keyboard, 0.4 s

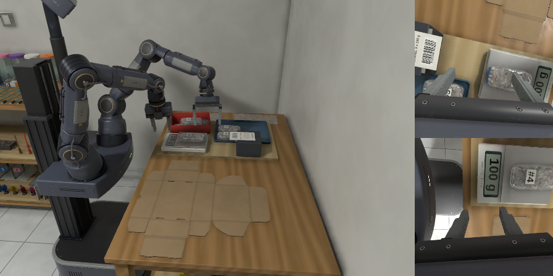R -202 601 1185, 5 98 17, 100 -6 5, 55. L 0 601 1241, 2 94 -35, -100 0 -5, 102. Base. Camera 741, 0 48 88, 100 0 0

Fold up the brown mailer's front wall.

B 1 -98 -2.5
